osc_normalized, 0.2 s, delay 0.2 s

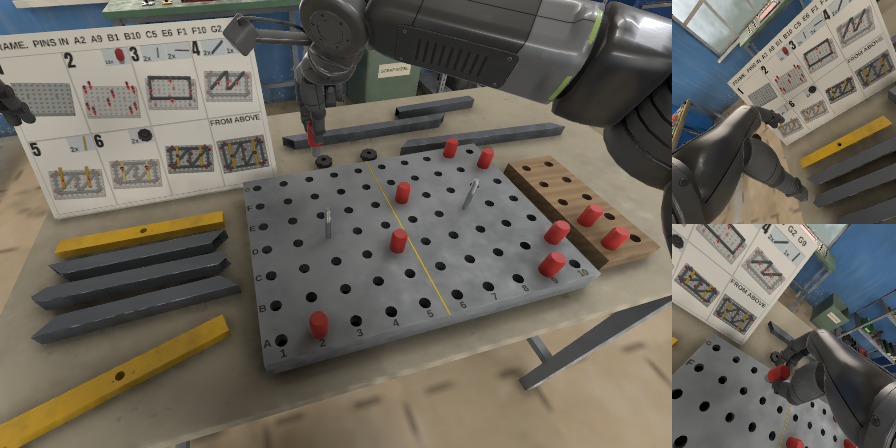R 592 35 164, 0 0 -100, 96 26 0, 16, tips 15 31 124, 23 62 125, 6 61 125, -10 43 56, -22 42 51. L 459 390 232, 0 0 -100, -96 -29 0, 96, tips 15 12 123, 23 -106 124, 6 -106 125, -10 -41 66, -22 -39 60. Base. Head 0 41. Camera 142 2 440, 67 0 -74, 0 -100 0

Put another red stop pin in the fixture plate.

[0.028, 0.131, -0.146, 0.000, 0.000, 0.000, 0.98, 0.000, 0.000, 0.000, 0.000, 0.000, 0.000, 0.000, 0.000, 0.000, 0.000, 0.000, 0.000, 0.000, 0.000, 0.000, 0.000, 0.000, 0.000, 0.000, 0.000, 0.000, -1.00, 0.000, 0.000, 0.000, 0.000, 0.000, 0.000, 0.000, 0.000, 0.000, 0.000, 0.000, 0.000, 0.000, 0.000, 0.000, 0.000, 0.000, 0.000, 0.000, 0.000]
